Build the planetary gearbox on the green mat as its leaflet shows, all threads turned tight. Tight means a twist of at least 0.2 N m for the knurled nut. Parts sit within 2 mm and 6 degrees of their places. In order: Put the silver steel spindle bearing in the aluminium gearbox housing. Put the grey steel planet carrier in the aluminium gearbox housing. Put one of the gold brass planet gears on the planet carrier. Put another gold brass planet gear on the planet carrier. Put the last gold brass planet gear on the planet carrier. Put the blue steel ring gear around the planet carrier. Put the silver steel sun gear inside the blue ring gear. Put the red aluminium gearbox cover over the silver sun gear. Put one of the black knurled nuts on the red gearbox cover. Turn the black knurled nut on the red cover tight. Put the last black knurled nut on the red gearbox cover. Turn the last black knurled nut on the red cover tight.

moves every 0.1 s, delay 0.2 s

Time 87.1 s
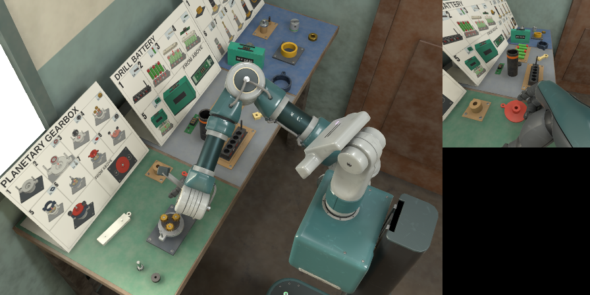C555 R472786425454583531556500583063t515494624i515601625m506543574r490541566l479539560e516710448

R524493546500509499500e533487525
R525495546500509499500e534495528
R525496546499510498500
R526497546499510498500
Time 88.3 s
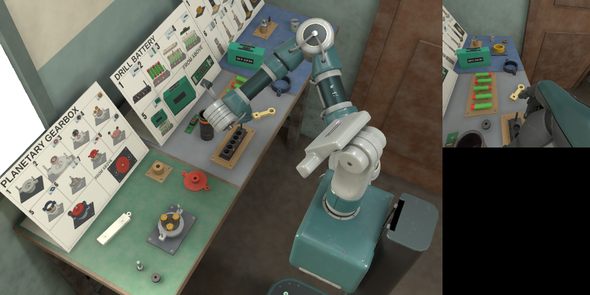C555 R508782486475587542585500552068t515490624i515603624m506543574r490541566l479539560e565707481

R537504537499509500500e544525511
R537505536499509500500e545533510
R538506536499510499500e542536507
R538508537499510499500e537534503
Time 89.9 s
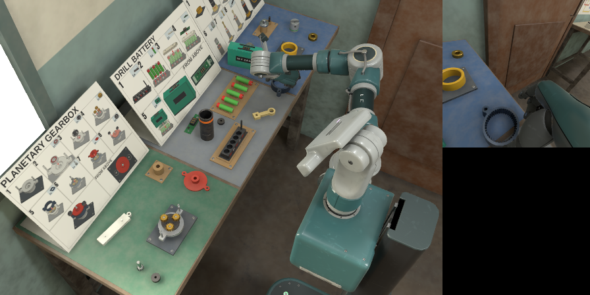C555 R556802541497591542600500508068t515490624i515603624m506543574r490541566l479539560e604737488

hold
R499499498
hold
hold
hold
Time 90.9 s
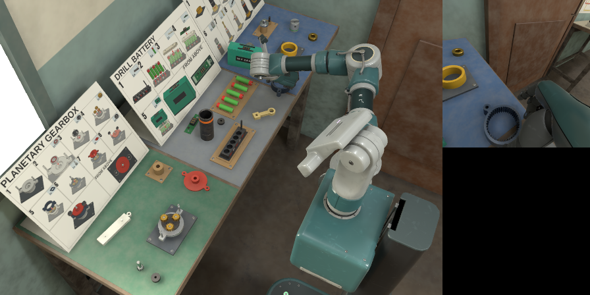C555 R555806542497591542600500508060t515496625i515599625m506543574r490541566l479539560e602737488

R500510504t500504500i500495500
R500506502t500504500i500495500
Rt500504500i500495500
Rt500504500i501500500
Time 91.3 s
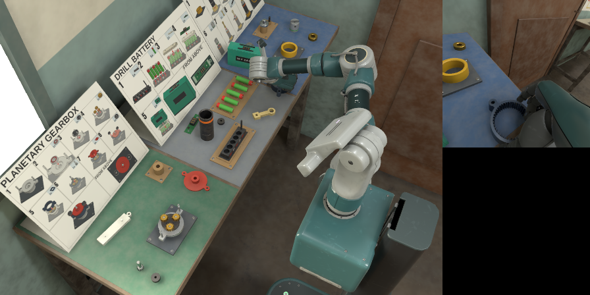C555 R555812545497591542600500508052t515501625i515592625m506543574r490541566l479539560e599739489

Rt500502500i500497500
Rt500508501i500489501m500500498r500500499l500500498
Rt501514500i501482500m500500497r500500497l501500497
Rt501517500i501480500m500500497
Rm500500497r500500497l501501497
Rt501517499m500500497r500500497
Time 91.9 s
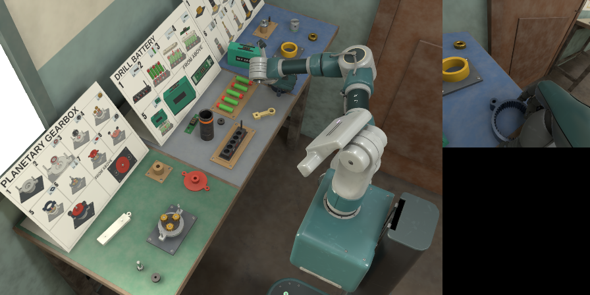C555 R555813546497591542600500508047t515504625i515590625m506543572r490541564l479539558e599739489

Rm500500497l500500498
Rm500500497r500500497l500500498
hold
Rm500500497r500501497l500501498
hold
Rm500500497r500501498l500501498
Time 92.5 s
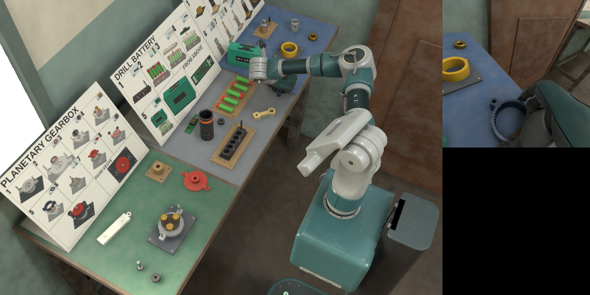C555 R555813546497591542600500508047t515505625i515590625m506544567r490541559l479540553e599739489

hold
Rm500501498r500501499l500501499
R500498498
R499491497500499500500
R498483494500496500500
R494475488501490500500
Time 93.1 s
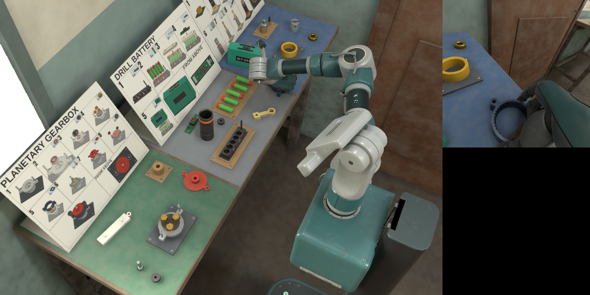C555 R555813546497591542600499508047t515504624i515589625m506544563r490542557l478542551e599739489

R490470481501486500500
R485470476500483500500
R482472473500482500500
R479474472501481500500
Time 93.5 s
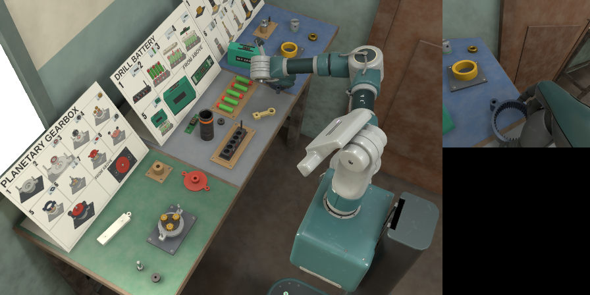C555 R551803540490591541597499524048t515504624i514589625m506545563r490542557l478542551e605738488

R478476472500481500500
R477479471500481500500
R476481471500481500500
R475482470500481500500
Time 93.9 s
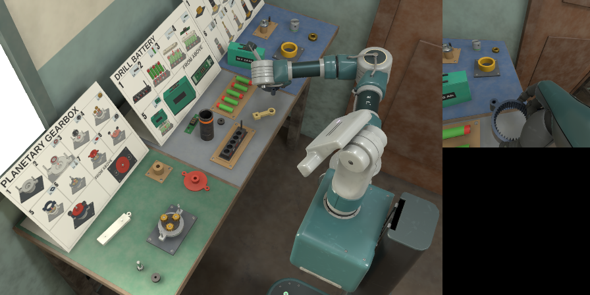C555 R541792528479591537586500550048t515504624i514589625m506545563r490542557l478542551e610738486

R474483470500481500500
R474484470500481501500e496494500
R474485470500481501500e496493501
R475486469500481500500e494493501
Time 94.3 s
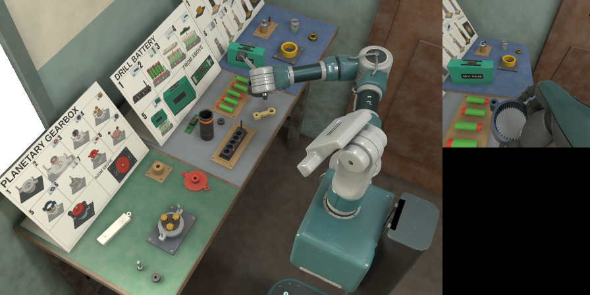C555 R531786517471591530571499570048t515504624i514589625m506545563r490542557l478542551e609737486

R474488469500481500500
R474488469500481500500
R475488468500481500500
R476489467500481500500
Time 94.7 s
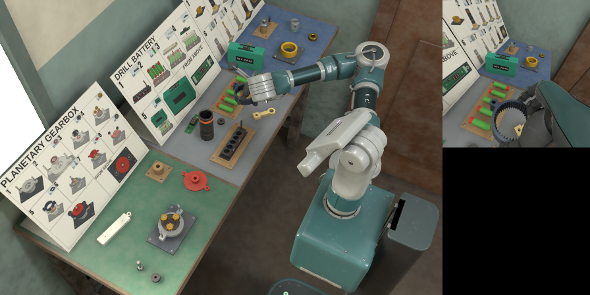C555 R518780503463591520546500589048t515504624i514589625m506545563r490542557l478542551e606734487

R476490466500481501500
R476491466500481501500
R476491465500481500500e487490501
R478492464500481500500e487489500
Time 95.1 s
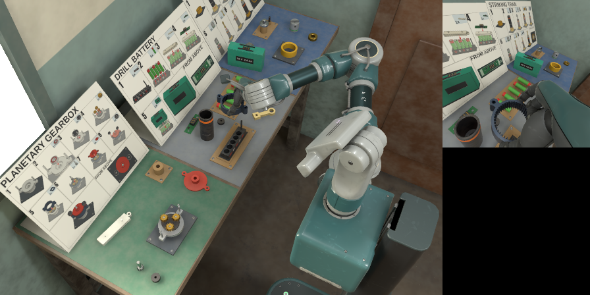C555 R507777488459591508519500598048t515504624i514589625m506545563r490542557l478542551e600731488

R478493464500481500500e486491500
R479494463500481500500e485492500
R480494462500481501500e486493500
R480494461500481501500e484491499
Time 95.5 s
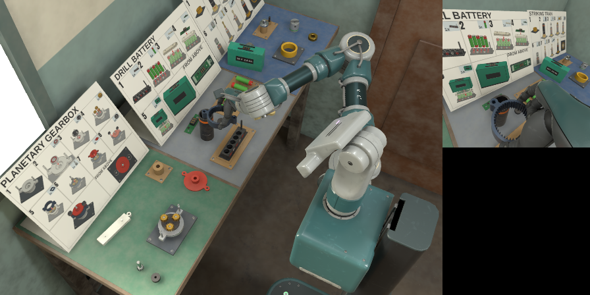C555 R497774473459591496491500600048t515504624i514589625m506545563r490542557l478542551e593726489

R481496461500481500500
R481496460500481500500
R482497460500481500500
R482498460500481500500
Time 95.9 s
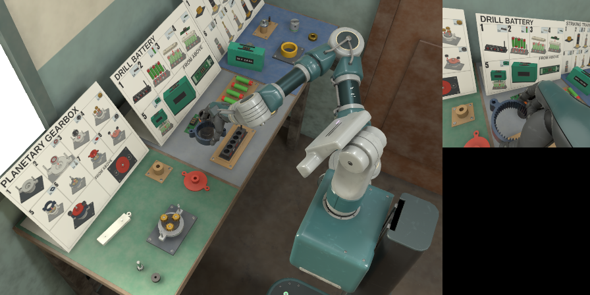C555 R488773456461591485463500593048t515504624i514589625m506545563r490542557l478542551e585722488

R482499459500481500500
R482500459500481500500e477492496
R482500459500481501500
R481502460499481501500
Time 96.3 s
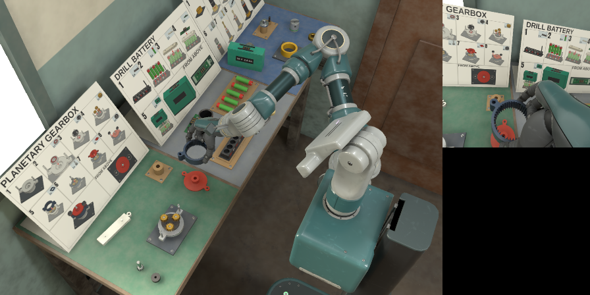C555 R480773439468591475438500579048t515504624i514589625m506545563r490542557l478542551e574719487

R481504460499481500500
R481505461500482500500
R481507461500482500500e470500490
R481510462500481501500e471501489
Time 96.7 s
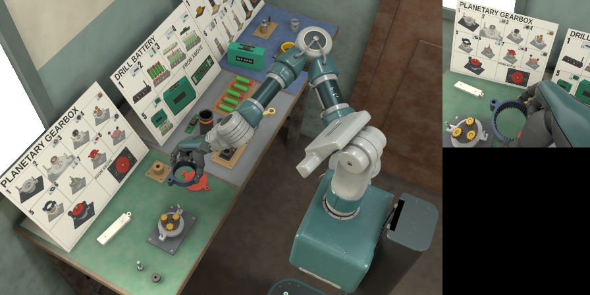C555 R472775421476591466419500558048t515504624i514589625m506545563r490542557l478542551e562717484

R481514464500481501500
R483520470500482500500
R486524476500483500500
R492524485500488500500
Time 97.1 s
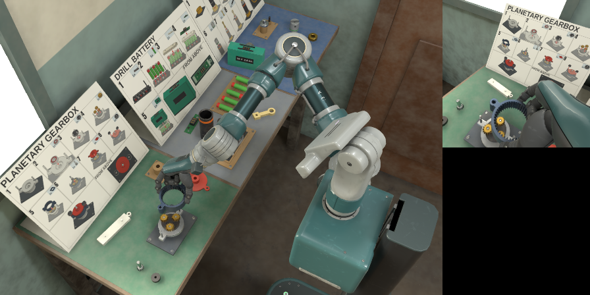C555 R464780405486591461406500533048t515504624i514589625m506545563r490542557l478542551e548718479

R497521494500493501500
R500512498500496501500
hold
R500499499
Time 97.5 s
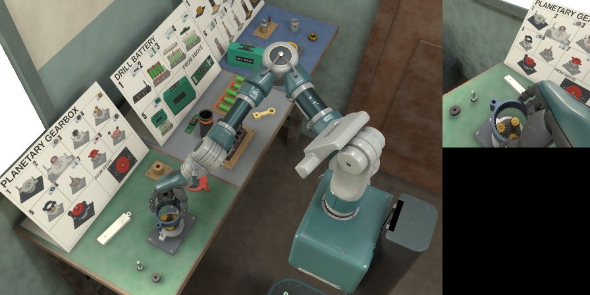C555 R461790400493591459402500517048t515504624i514589625m506545563r490542557l478542551e541724477

hold
R500500499
R501504499499501500500
R501509499498501500500
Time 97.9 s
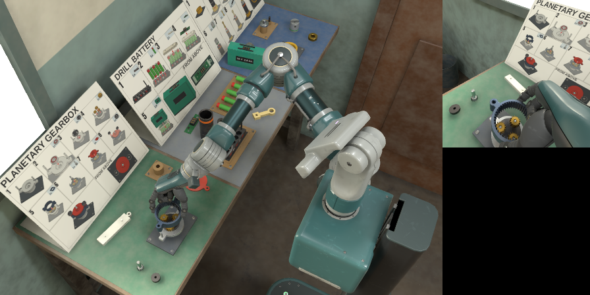C555 R461791400493591459401500517048t515504624i514589625m506545563r490542557l478542551e541725478

R501510499
R500509500
R500509499
R500510498
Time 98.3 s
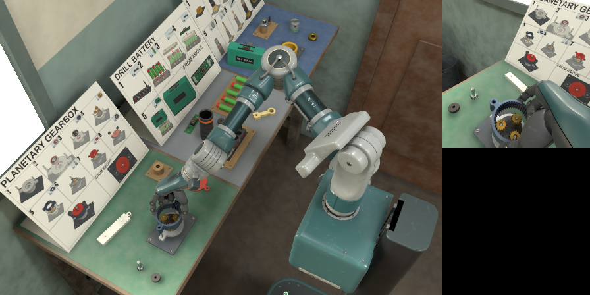C555 R461794400493590457402500518048t515504624i514589625m506545563r490542557l478542551e541728478

R501511498e499506501
R501511499e498506499
R500512499e498507500
R500511499
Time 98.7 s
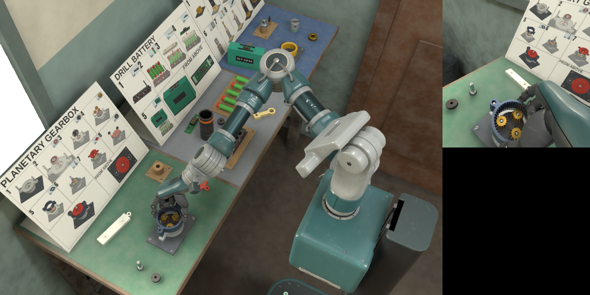C555 R461799400493590457402501518048t514504624i514589625m506545563r490542557l478542551e540731478

R501506499
R501502498
hold
hold
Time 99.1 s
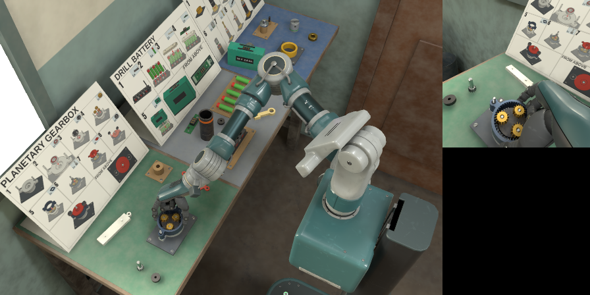C555 R461804400493590457402500518048t514504624i514589626m506545563r490542557l478542551e539734478

Rt501509500i501491500
Rt501500500i501500500
R500499499500501500500t500499500i500501500
Rt500499500i500501500
Rt500499500i499502500
R501500499500499500500t501498500i500503500
R501495499t501494500i500506500m500499504r500499502l501498502
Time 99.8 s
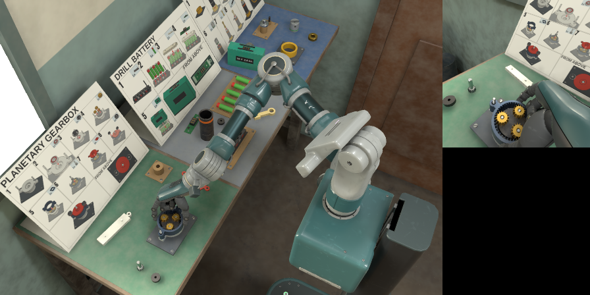C555 R461803400492590457402500518051t514501624i515590625m506545563r490542557l478542551e539734478

R501490499m500498507r500498506l501497503
R501485498t500497500m500499509l500498505
R500483498i501501500
R500487498m500501504r500500502l501499503
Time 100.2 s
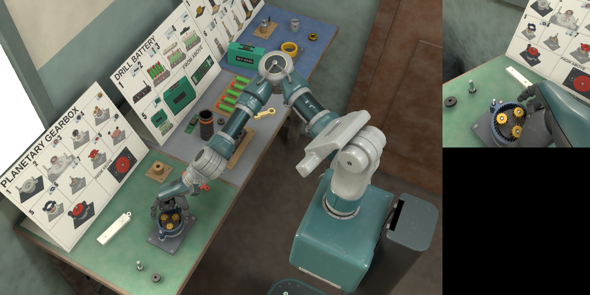C555 R461801400493590457402500518059t515496624i514596625m506543566r490541559l479540553e540733478

Rr500500502l501500502
Rm500500502r500500502
Rm500500501r500500502l500500501
Rr500500502l500500502
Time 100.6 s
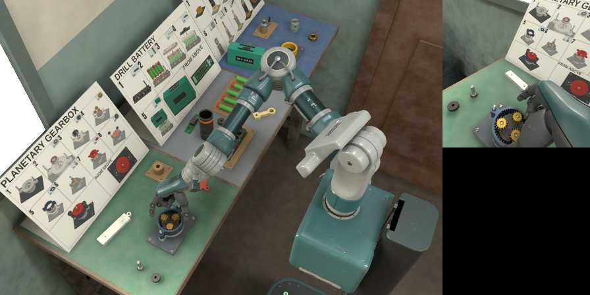C555 R461796400493590457402501518060t515496624i515597625m506543573r490540563l479538557e540729478

hold
hold
R501501499
hold
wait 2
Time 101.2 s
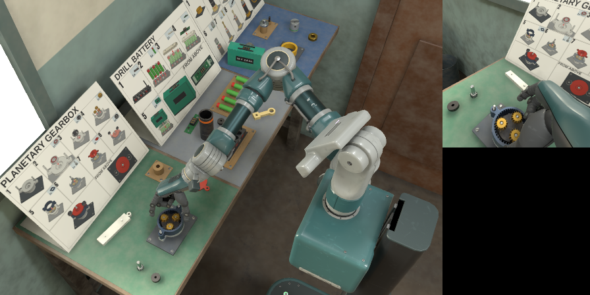C555 R461797400493590457402501518060t515496624i515597625m506543574r490540566l479539560e540729478

R495491490505501500500t500507500i500494500
R488483480510501500500t500512500i500489500
R481483469513502499500t500513500i500489500e462475466
R477488463515503499500t500512500i500489500e456474455
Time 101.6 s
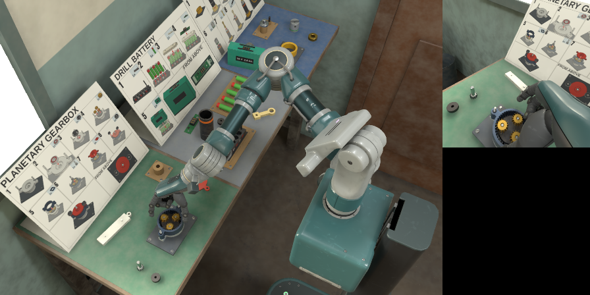C555 R460794398492592461402500518054t515500624i515593626m506543574r490540566l479539560e539728477

R474494460516504499500t500512500i500488500
R474500460516504498500t500511500i500489500
R477509463515503498500t500509500i500489500
R480515468514503499500t500507500i500495500e468509448
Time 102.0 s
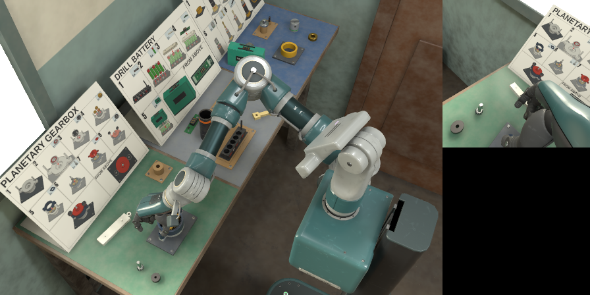C555 R449791384493598482403497522030t515515624i515578626m506543574r490540566l479539560e520718458

R487520477510502499500t501502500i500496500e477522466
R493519486506501500500t501503500e485527482
R498512495503501500500i500494499e493518493
Rt500501500i500499500
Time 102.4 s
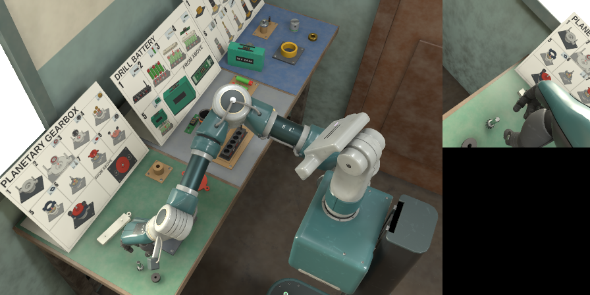C555 R442798372496600500403496525019t515523624i515571626m506543574r490540566l479539560e507721437

hold
hold
hold
hold
hold
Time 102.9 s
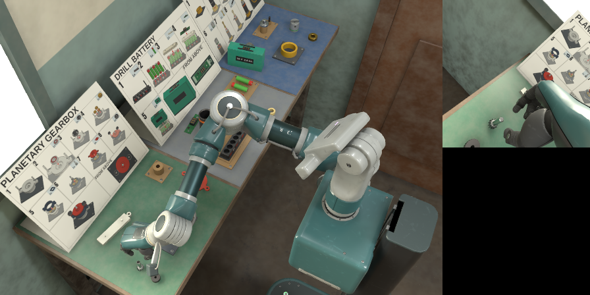C555 R442800372495600502403495526017t515524624i516569626m506543574r490540566l479539560e505725435

R501500500
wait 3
R500507497t500505500i500495500e498512501
R499514496e496525501
R498516495e496527500
R498514496t500503499i500496499e497520498
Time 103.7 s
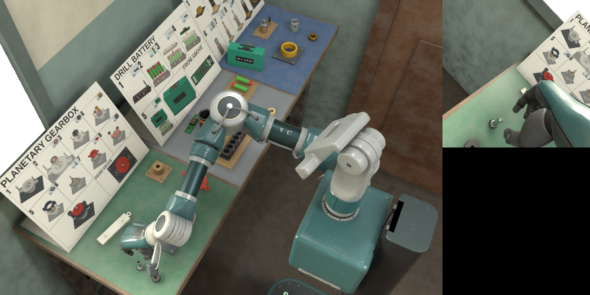C555 R442801372495600502403495525016t515525624i516568626m506543574r490540566l479539560e505727436

R499512495t500508498i501491497m500500498r500500498l500501498e498517498
R500510496t500501500i500498500m500501500r499500500l500501500e499518500
R500506498t500504499i500496499m500500499r500500499l500500499e499510499
Rt500497501i499505501m500500501r500500501l500500501e500503500
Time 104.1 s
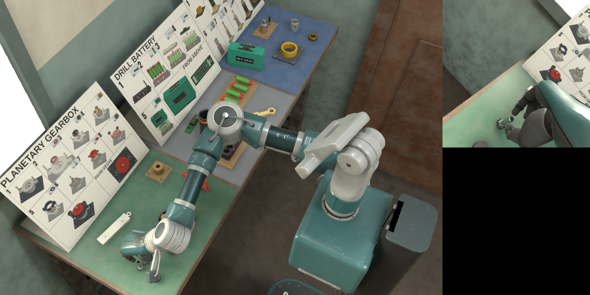C555 R441807370496600502403495525006t516531623i516561625m506543574r490540566l479539559e503737435

hold
Rt499497501m500500501
hold
hold
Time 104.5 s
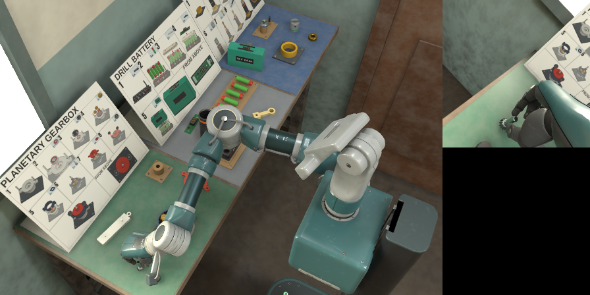C555 R440809369495600502403495525006t516531624i516562625m506544574r490540566l478539559e503739435

Rt500505500i500497500
hold
Rt500505500i500496500
Rt500504500i500496500
Rt500504500i500496500
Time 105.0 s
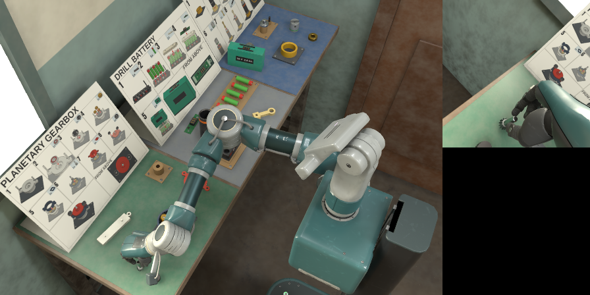C555 R440809370495600502403495525003t515534624i516561625m506544574r490540566l478539559e503739435

Rt500502500i500496500
Rt500502499i500498499
Rt501507498i501494498m500500498r500500498l501500498
Rt501511496i501492497m500500497r500500497
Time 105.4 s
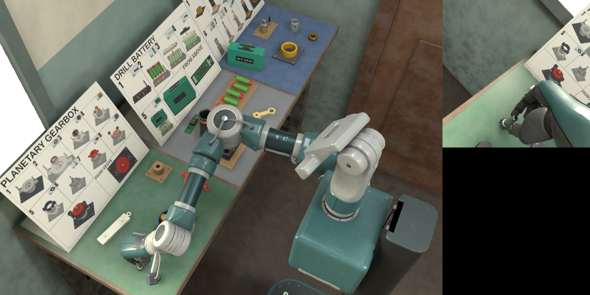C555 R440808370495600502403495525000t515536625i516558626m506544574r490540566l478539559e503739435

Rm500500497r500500497l501500497
Ri502491497m500500497r500500497
Rm500500497r500500497l500500498
Rm500500497r500500497l500500498
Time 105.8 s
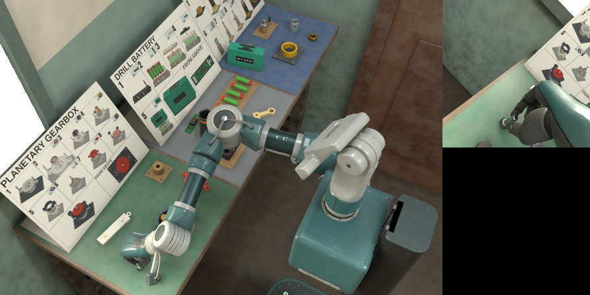C555 R440809370495600502403495525000t515538624i516558625m506544571r490540563l479539557e503739435

Rm500500497r500500497l500501498
hold
R501496500500501500500m500500497r500501497l500501498e500504501
R502489500500503500500e501506503
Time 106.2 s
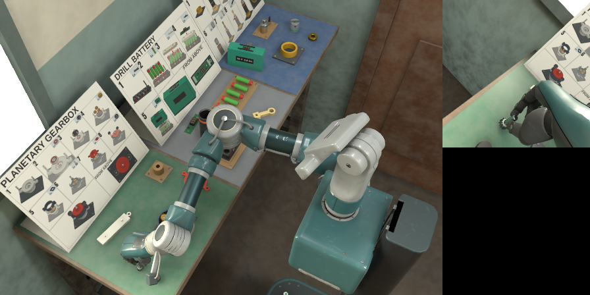C555 R440809370495600502403495525000t515538624i517558625m506544568r490540559l479540554e503739435

R504481503500506501500m500500497l500501498e501509504
R506475506500511501500r499501499
R509471511500516500500
R512470515500519500500m500501499r500501499e501504504
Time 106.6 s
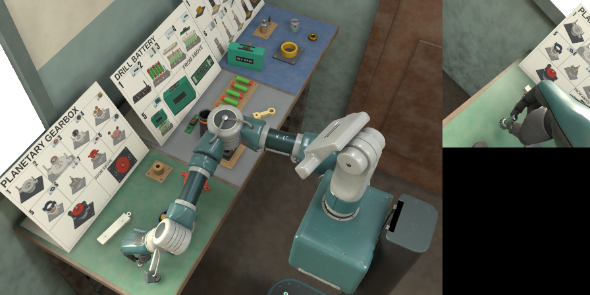C555 R441803371495600502405495532000t515538624i517558625m506544564r490541557l478541552e503741436

R515472519500519500500e502507506
R516475522500519499500
R518477524500520499500e504478507
R520481525501520500500e507468510
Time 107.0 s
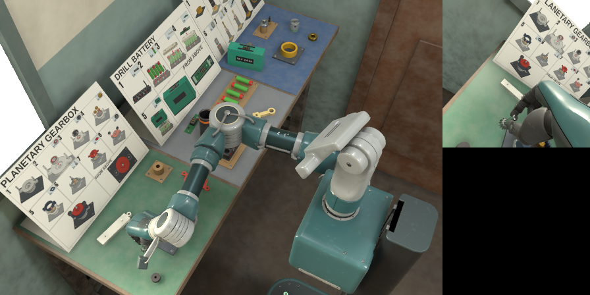C555 R446790378495600503417495556000t515538624i517558625m506545563r490542556l478541551e504741438

R521485527501520500500e509464510
R522489529500520499500e511466511
R521497528500519499500e511471509
R519507525500518500500e509477506
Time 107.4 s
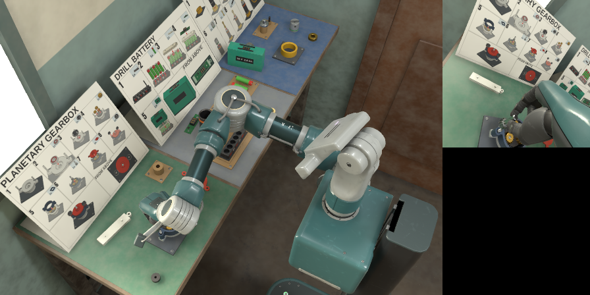C555 R455783389496600504437494578000t515538624i517558625m506545563r490542556l478541551e507729442

R513515518500515500500t502509498r499501499e505484501
R507519509500510499500e500494496
R502516502500506499500e497502495
hold
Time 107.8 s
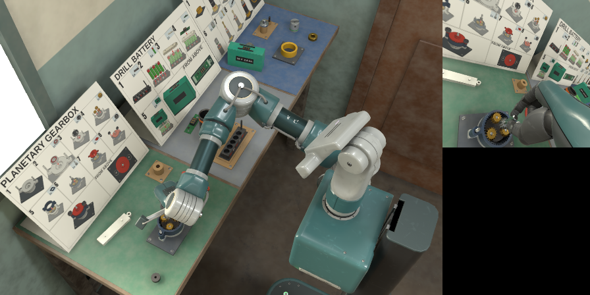C555 R461787399497600505458495590000t516537624i517558625m506545563r490542556l478541551e511719445

hold
R501500499
hold
R501502499500499500500
R500505498500498501500
